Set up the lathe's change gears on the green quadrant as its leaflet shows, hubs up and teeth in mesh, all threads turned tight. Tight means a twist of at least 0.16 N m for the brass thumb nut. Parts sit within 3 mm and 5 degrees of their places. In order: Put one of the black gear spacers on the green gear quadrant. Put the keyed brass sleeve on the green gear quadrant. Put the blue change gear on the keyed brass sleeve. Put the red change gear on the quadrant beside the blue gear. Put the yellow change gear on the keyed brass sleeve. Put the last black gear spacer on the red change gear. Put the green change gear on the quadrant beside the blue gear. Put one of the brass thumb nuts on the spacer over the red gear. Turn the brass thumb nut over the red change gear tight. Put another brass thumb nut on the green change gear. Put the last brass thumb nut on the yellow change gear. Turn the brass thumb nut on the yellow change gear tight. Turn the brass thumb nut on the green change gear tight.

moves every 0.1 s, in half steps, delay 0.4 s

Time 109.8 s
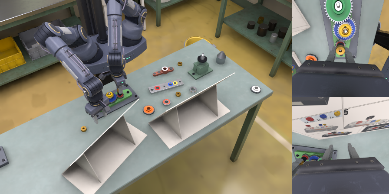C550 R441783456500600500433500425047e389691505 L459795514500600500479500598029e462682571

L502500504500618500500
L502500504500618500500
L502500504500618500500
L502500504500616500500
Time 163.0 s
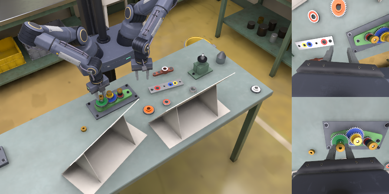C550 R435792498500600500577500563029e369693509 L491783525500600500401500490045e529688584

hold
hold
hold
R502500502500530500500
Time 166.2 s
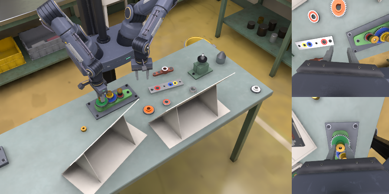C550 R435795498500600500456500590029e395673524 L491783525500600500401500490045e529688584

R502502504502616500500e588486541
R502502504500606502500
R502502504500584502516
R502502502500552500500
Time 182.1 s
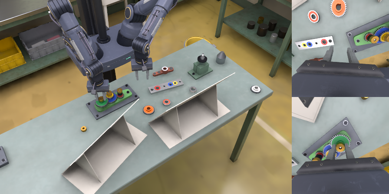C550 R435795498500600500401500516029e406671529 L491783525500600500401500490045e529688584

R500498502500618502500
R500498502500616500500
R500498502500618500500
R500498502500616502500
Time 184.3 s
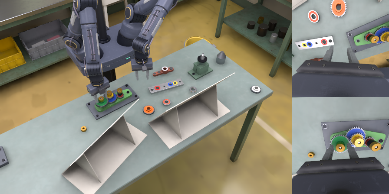C550 R435796498500600501568500574045e428671540 L491783525500600500401500490045e529688584

R498500502500384498500
R498500502500384500500
R500498502500382500500
R500498502500382500500
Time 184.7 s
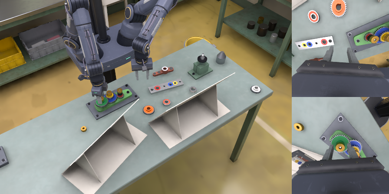C550 R435795498500600500489500599045e419670535 L491783525500600500401500490045e529688584

R500498502500384500500
R500498502500384500500
R500498502500384500500
R498498502500384500500
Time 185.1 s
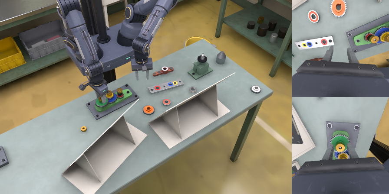C550 R435795498500600500418500558045e411670531 L491783525500600500401500490045e529688584

R498500502500382500500
R500500502502384500500
R500498502500384500500
R500498502500384500500
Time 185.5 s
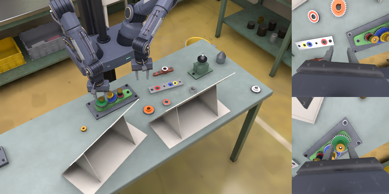C550 R435795498500600500403500476045e404671528 L491783525500600500401500490045e529688584

R500498502500384500500
R500500502500384500500
R500498502500382500500
R500498502500384500500
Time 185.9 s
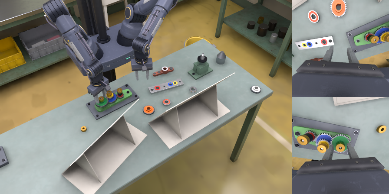C550 R435795498500600500454500411045e398673524 L491783525500600500401500490045e529688584

R500498502500382500500
R500500502500382500500
R500500502500384500500
R500498502500382500500
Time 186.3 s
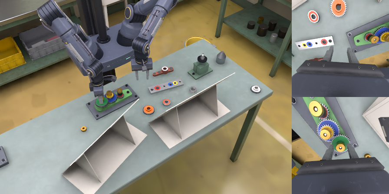C550 R435795498500600500536500407045e392675521 L491783525500600500401500490045e529688584

R500498502500382500500
R500498502500382500500
R500500502500386500500
R500500502500396500500
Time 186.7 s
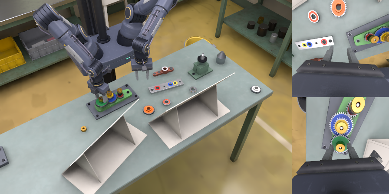C550 R435795498500600500594500465045e388677518 L491783525500600500401500490045e529688584

R500500502500414500460
R500498502500450498460
R500498502500482500460
R500498504500498500500
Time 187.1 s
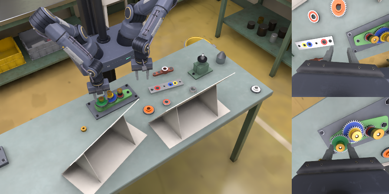C550 R435796498500600500589500545045e383680516 L491783525500600500401500490045e529688584

R500498502500500500470
hold
hold
hold
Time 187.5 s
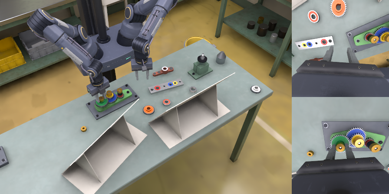C550 R435796498500600500577500564029e382681515 L491783525500600500401500490045e529688584

R500498502500530500500
R500498502500562500500
R500498502500590500500e512494505
R500498502500608500500
R500498502500618500500
R500498502500618500500
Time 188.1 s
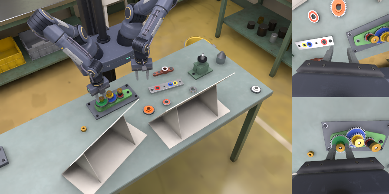C550 R435796498500600500585500552029e383680516 L491783525500600500401500490045e529688584

R500498502500618500500
R500498502500622500500
R500498502500620500500
R500498502500622500500
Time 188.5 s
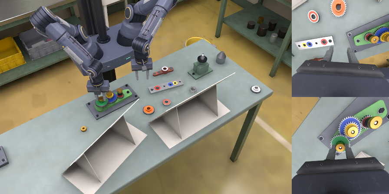C550 R435796498500600500597500478029e387678518 L491783525500600500401500490045e529688584

R500498502500622500500
R500498502500620500500
R500498502500618500500
R500498502500618502500
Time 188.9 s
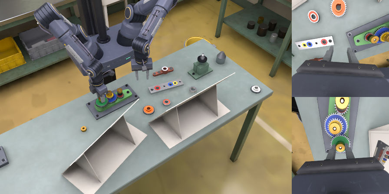C550 R435796498500600500546500411029e392675521 L491783525500600500401500490045e529688584

R500498502500620502500
R500498502500620500500
R500498502498620500500
R500498502500620500500
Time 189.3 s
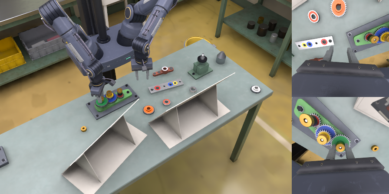C550 R435796498500600500461500408029e397673524 L491783525500600500401500490045e529688584

R500498502500620500500
R500498502500620500500
R500498502500620500500
R500498502500620502500
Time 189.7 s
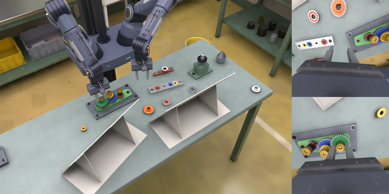C550 R435796498500600500405500469029e404671527 L491783525500600500401500490045e529688584

R500498502500620502500
R500498502500618502500
R500498502500620500500
R500498502500620500500
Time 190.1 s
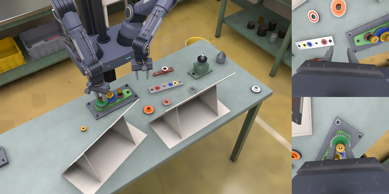C550 R435796498500600500416500554029e411670531 L491783525500600500401500490045e529688584

R500498502500620502500e540504520
R498498502500618502500
R498498502500606500500
R500498502500590500500
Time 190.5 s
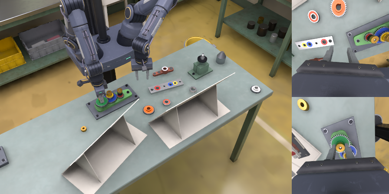C550 R435796498500600500486500599029e419670536 L491783525500600500401500490045e529688584

R500500502500554500500
hold
R498500504500504500500
hold
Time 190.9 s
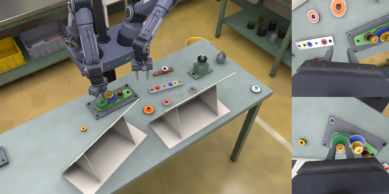C550 R435796498500600500561500580030e427671540 L491783525500600500401500490045e529688584

R498500504500502500516
hold
hold
hold
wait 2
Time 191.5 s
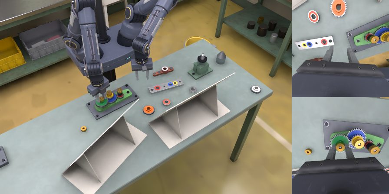C550 R435796498500600500572500569029e428671540 L491783525500600500401500490045e529688584

R500496502 L500498504500498500508
R500482502500498500500 L501492514500490500500
R496464502500492500530 L503486528500478500538
R480446502500472500500 L505476547500462500500
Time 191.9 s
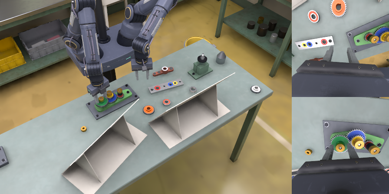C550 R435796498500600500572500569045e428671540 L491783525500600500401500490045e529688584

R462432502500450500540 L508468563500448500540
R439426502500432500540 L508460577500436500531
R423426502500424500540 L510458583500432500500
R419434502500426500540 L510458581502434500500
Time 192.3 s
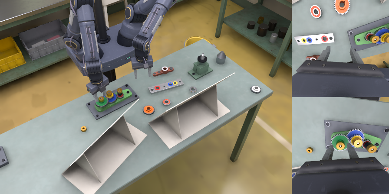C550 R434789498500600500566500575045e424668544 L492781530500600500403500475079e528684589

R429446503500436500529 L509464571502442500500
R445460502500452502500 L507474553502456500500
R462472500500466502500 L504482537502470500500
R480486500500482502500 L502490520502484500500
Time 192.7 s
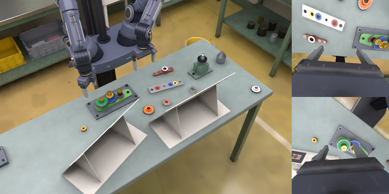C550 R419774499501600500520500598095e399661551 L494772547500600499425499433110e524673608

hold
hold
R500498502500500500500
hold
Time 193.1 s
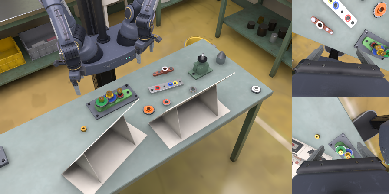C550 R411768499500600500494500600109e383661554 L495768555500600500444500417110e520669617

hold
hold
hold
hold
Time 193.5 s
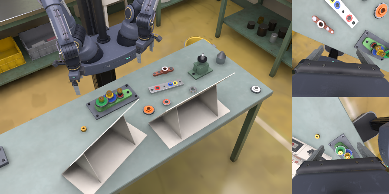C550 R410768499500600500493500600109e383661554 L495768555500600501444500417110e520669617

hold
hold
hold
hold
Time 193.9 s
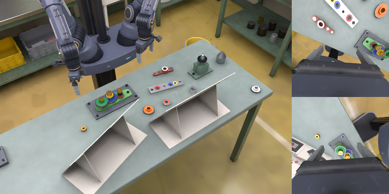C550 R410768499500600500494500600109e383661554 L495768555500600501444500417110e520669617

hold
hold
hold
hold
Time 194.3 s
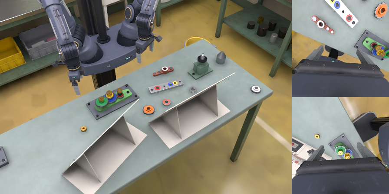C550 R410768499500600500494500600109e383661554 L495768555500600501444500417110e520669617

done
